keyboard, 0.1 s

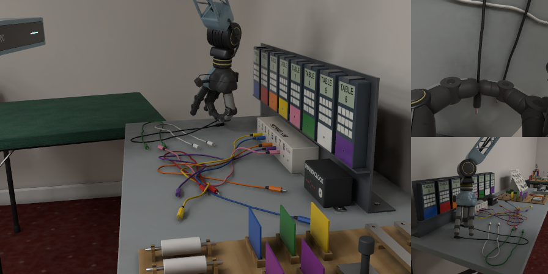R 33 370 1543, -8 99 12, -57 -14 81, 0, tips 0 -13 158, 30 103 172, 0 8 160, -30 111 169. Base. Camera 411, -1 27 96, 100 3 0

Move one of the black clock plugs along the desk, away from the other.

> a19 r6 s2 q1 index 0 -2 1 middle 0 -1 -1
